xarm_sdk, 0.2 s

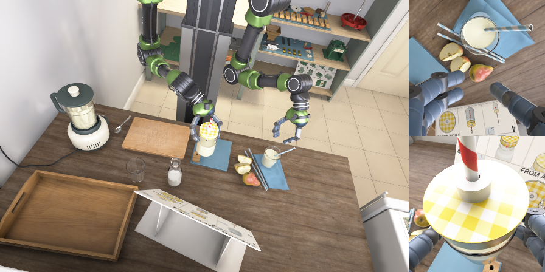R 441 108 221, 74 34 -58, 42 -91 0, 70, tips 0 -41 145, 12 45 147, -12 45 147. L 360 419 217, 26 -23 -94, 64 77 -1, 30, tips 0 24 145, 12 -23 146, -12 -23 147. Base. Camera 1080 95 1010, -63 0 -78, -15 98 12
right.set_servo_cartesian([441.0, 108.3, 221.3, -180.0, -54.7, 24.6])
right.set_gripper_position(469)
right.move_thumb(0.0, -41.5, 144.9)
right.move_index(11.5, 45.4, 146.7)
right.move_middle(-11.5, 45.1, 146.5)
left.set_servo_cartesian([360.5, 419.3, 216.6, -179.6, 20.2, 140.2])
left.set_gripper_position(203)
left.move_thumb(0.0, 24.1, 145.2)
left.move_index(11.5, -23.0, 146.3)
left.move_middle(-11.5, -23.1, 146.9)
base.move(0.0, 0.0, 0.0)

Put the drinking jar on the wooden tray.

right.set_servo_cartesian([437.8, 104.9, 223.7, -179.9, -54.8, 24.5])
right.set_gripper_position(369)
right.move_thumb(0.0, -1.2, 132.2)
right.move_index(11.5, 9.5, 139.7)
right.move_middle(-11.5, 9.2, 138.5)
left.set_servo_cartesian([357.8, 416.2, 218.9, -179.9, 20.2, 140.1])
left.set_gripper_position(202)
left.move_thumb(0.0, 24.2, 145.1)
left.move_index(11.5, -23.3, 146.4)
left.move_middle(-11.5, -23.2, 146.8)
base.move(0.5, 0.9, 0.0)
